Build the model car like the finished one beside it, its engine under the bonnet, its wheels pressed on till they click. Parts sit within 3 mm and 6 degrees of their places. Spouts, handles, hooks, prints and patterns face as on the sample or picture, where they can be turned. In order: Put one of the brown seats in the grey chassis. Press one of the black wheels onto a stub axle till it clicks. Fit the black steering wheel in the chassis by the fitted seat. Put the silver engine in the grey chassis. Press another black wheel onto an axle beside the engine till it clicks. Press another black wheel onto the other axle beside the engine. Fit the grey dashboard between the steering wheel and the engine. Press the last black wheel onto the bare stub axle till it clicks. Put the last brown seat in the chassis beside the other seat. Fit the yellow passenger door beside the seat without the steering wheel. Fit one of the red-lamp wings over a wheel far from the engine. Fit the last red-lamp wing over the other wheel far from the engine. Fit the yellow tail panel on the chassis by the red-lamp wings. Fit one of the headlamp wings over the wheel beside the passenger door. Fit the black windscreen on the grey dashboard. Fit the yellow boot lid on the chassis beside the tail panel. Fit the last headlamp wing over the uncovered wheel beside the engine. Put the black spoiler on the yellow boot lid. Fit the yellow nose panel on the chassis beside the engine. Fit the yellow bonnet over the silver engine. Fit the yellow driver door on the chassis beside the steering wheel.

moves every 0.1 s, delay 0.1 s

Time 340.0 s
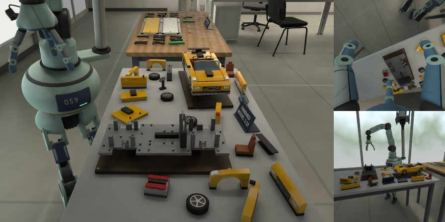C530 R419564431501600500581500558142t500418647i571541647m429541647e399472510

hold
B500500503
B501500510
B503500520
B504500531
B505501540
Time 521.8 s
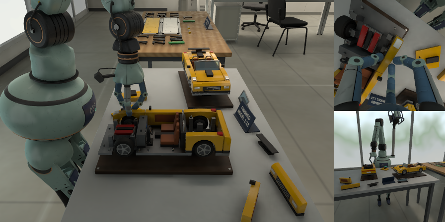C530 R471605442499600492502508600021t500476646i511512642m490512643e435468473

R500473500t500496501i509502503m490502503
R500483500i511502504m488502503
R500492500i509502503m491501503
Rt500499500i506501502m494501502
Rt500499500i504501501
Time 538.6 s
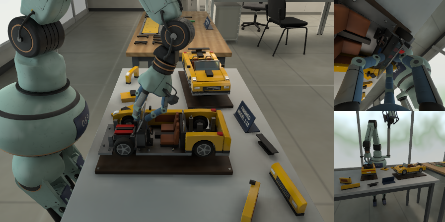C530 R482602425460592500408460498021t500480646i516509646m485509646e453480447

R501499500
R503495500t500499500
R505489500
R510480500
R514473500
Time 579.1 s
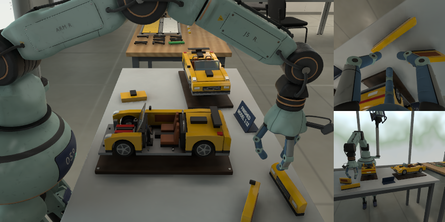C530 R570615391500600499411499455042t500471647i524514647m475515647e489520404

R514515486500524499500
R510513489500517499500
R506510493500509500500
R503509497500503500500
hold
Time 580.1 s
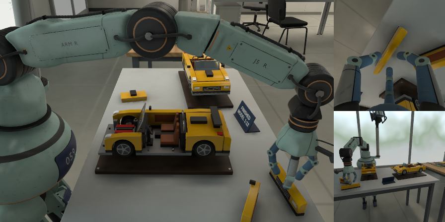C530 R576624385500600500401500488042t500471647i524514647m475515647e494536400

R500515500t500506500i495497500m506497500
R500512500t500510500m509495500
R500508500t500505500i495497500m505497500
R500505500t500505500i495497500m505497500
Rt500500499i499499500m505496500
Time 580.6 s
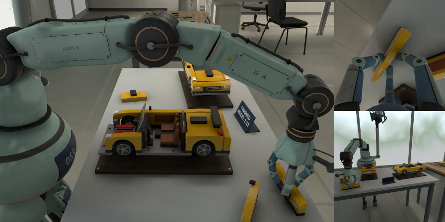C530 R576630385500600500401500488030t500477647i520512647m481512647e494541399

hold
Ri501500499m506496499
Rt500505499i494496498m505496497
Rt500512496i486491494m512492493
Rt500518493i479487489m518488488
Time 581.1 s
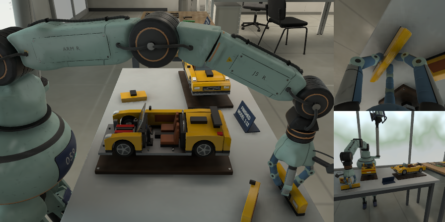C530 R576630385500600500401500488025t500477647i518511646m485510647e494541399

R500499500t500520491i481487488m519486487
R500493500t500521490i487488491m514486490
R500484500t500519491i489489492m512487491
R500470500
R500456500
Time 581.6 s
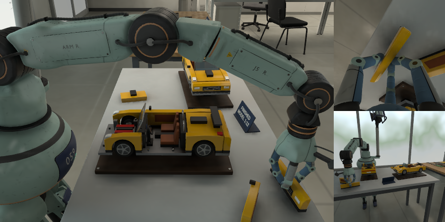C530 R576626385500600500401500488014t500478647i507509643m494509643e494539400

R500445500
R500439501i491488492
R499442501
R499447501
R500459500m510486491
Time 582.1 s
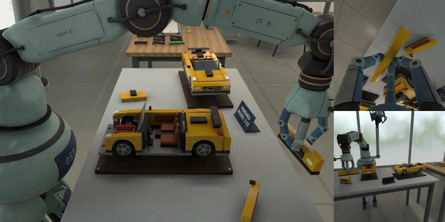C530 R576596385500600500401500488014t500478647i507509643m494509643e491525400

R500470500
R500485500
hold
hold
Rt500520491i492487493m509485491
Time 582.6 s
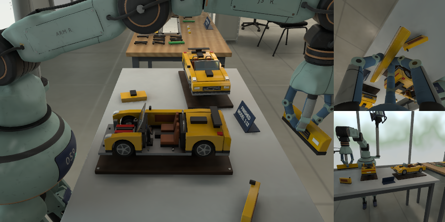C530 R576585385500600500401500488014t500478647i507509643m494509643e490524400

hold
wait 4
B499498500
B497494500
B494488500
Ri493486493m508484491 B490482500
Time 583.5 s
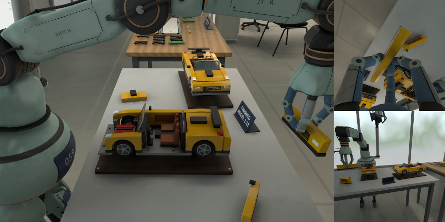C530 R575585384500600500401500488014t500477647i507509643m494509643e490524399

B487476500
B485471500
B483468501
B482466501
B482465500
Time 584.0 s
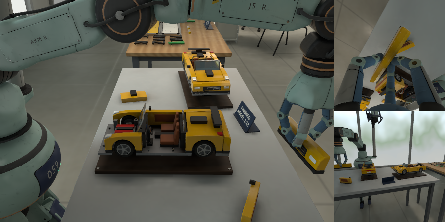C530 R567585370500600500401500488014t500477647i507508643m494509643e482524386

B482465500
Rt500521490i494486494m508484492 B483467500
B484471500
B486475500
B490480500
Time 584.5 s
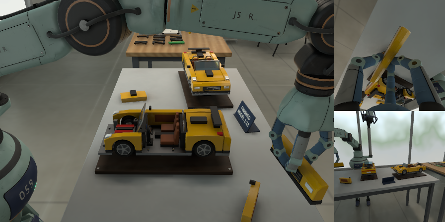C530 R557585352500600500401500488013t500477647i507508643m494509644e473524368

B493486500
B496493500
hold
Ri495486494m507484492
hold
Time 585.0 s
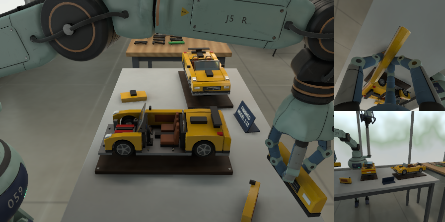C530 R555585347500600500401500488013t500477647i507508643m494508644e469524362

hold
hold
hold
Rm506483492
hold
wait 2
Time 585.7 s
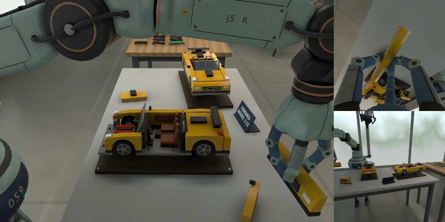C530 R555585347500600500401500488013t500477647i507508643m494508644e469524362

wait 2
R500495500
R498490501500499500500i496486494m505483492
R494489504500496500500
R488491509500491500500
R479493515500483500500
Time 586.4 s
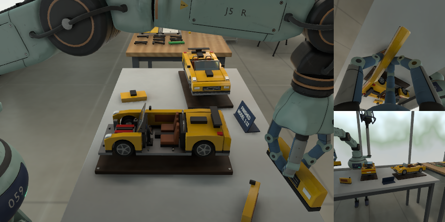C530 R554582348500600500401500485013t500477647i507508643m494508644e468521362

R471494520500474500500
R465495524500465499500
R462497526500459499500
R463499526500456500500i497486495m504483493
R466500524500455501500
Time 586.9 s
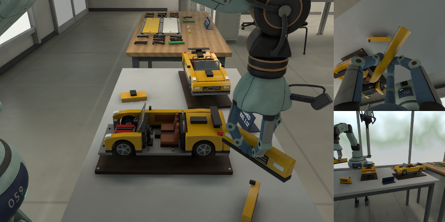C530 R538580359502600500423501437013t500477647i507508643m494508644e454495369

R469500522500454501500
R470499521499454500500
R471499520499454500500
R472499519500454501500
R473500519500454501500
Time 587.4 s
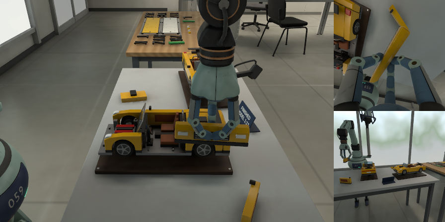C530 R521580371503600499497499400013t500477647i507508643m494508644e440482374

R474500518499455500500
R474499518499454500500
R474499517499454500500
R475500518499453500500
R475500517499454501500
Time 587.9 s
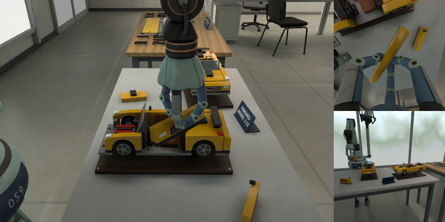C530 R507580381504600499574497433013t500477647i508508643m494508644e429474378

R476499517498454501500
R476499517498454500500
R476500517499455500500
R475500517499454501500
R475500517498454501500
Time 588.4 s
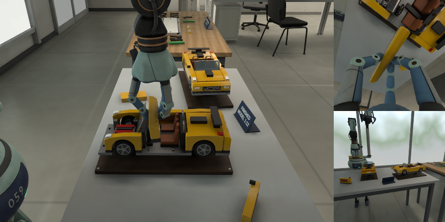C530 R495580389505600499600495505013t500477647i508508643m494508644e419469380

R475500518498454500500t500522489i498486495
R475499518498453500500
R475499518498454500500
R475500518498454500500
R475500518498454501500
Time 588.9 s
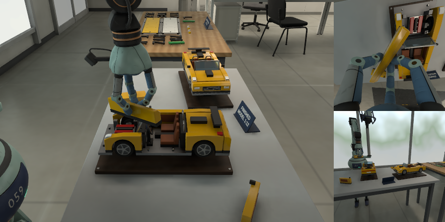C530 R480580400506600499554497584013t500477647i508508643m494508644e409465381

R474499518497455501500
R473500519497455500500
R471501520498454500500
R471503520498454500500
R471508521497454500500
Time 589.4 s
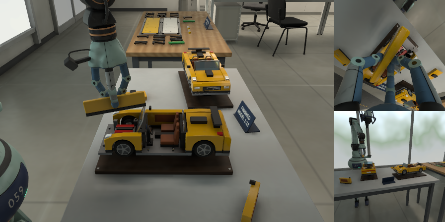C530 R465580410507600499471503596013t500477647i508508643m494508644e400463381

R472513522497455501500
R475521522497455501500
R480529520497458500500
R487533515498463500500
R493534511498469500500
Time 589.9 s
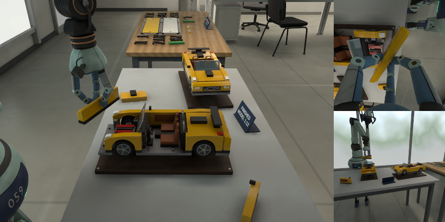C530 R451590421508600499409507542013t500477647i508508643m494508644e401464384

R498530506499477500500
R501525503500484500500
R503522502500491500500
R504521501500496500500
R504517501
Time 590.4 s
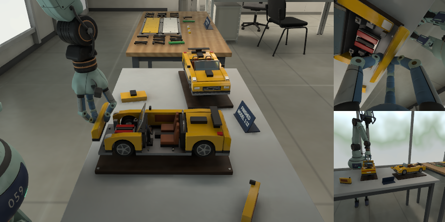C530 R450606425508600499400508503013t500477647i508508643m494508644e413468394

R503513500
Rt500523489m503484494
R500501500
hold
hold
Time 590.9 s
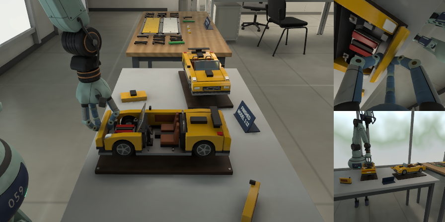C530 R451612425508600500400508502014t500477647i508508643m494508644e418471398

R500500500
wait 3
R501500499
R502501499
R502501500499501500500
R502501500
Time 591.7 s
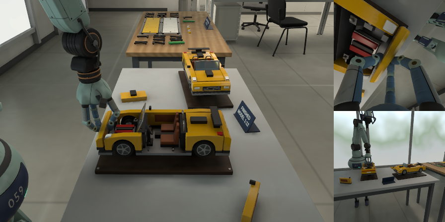C530 R452612425508600500400508502014t500477647i508508643m494508644e419472398

R501501500
R501502500
R500504500
R500506500
R500507500
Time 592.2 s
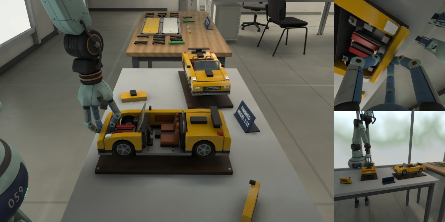C530 R452614425508600499400508503014t500477647i508508643m494508644e420472399

R500508500
R500506500
R500506500500500501500
Rt500520491i488490491m512489490
hold
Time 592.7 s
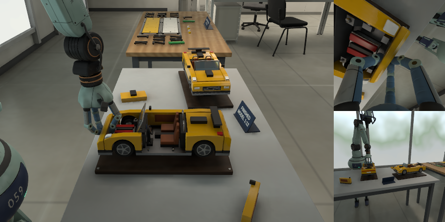C530 R452615425508600499400508503013t500477647i508508643m494508643e422473400

Rt500515494i491492494m509491493
R499502500t500505499i498497499m502496499
R499500499t500498501i502500501m498500501
R499500499500500500500t500496500i504501501m496501501
Rt500496499i504501500m496501500
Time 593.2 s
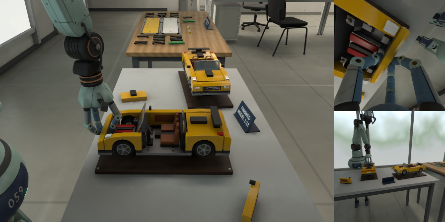C530 R452615425508600499400508503016t500475648i508509643m493509644e421473400

R500500500
Rt500498500i502501500
hold
R500499500t500498501
R502493500t500497501
R503484500
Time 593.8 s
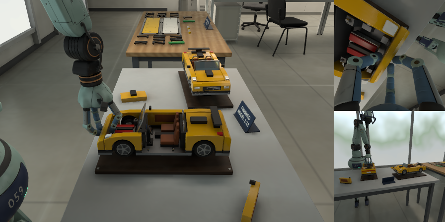C530 R452615425508600499400508503021t500473646i511510643m490510644e421473400

R502474500
R501468500t500503500i503501501m497501501
R500471501t500505500i506502502m492502502
R500480503500501500500i508502502m491502502
R501490510500505500500i507501502m492501502
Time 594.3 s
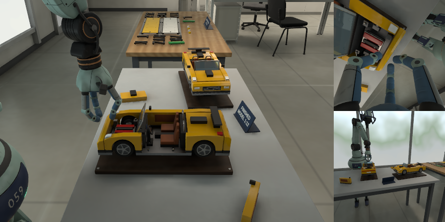C530 R453601425508600499400508503024t500473647i514511644m488511644e411467392

R502497518500511500500t500497499i508503501m492503501
R503502528501521500500i506502501
R504505535502530500500
R504507538502537500500t500499500
R504508539503543500500
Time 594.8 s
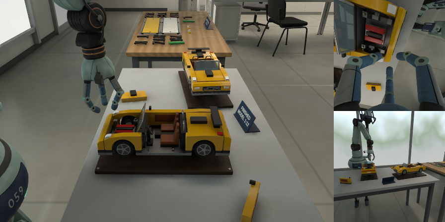C530 R454600436508600498406508533038t500472646i523514646m477514646e413469397

R504509538503546499500m499500500
R503509535503547499500
R503509533503546499500
R503508531503546499500
R503508530503546499500
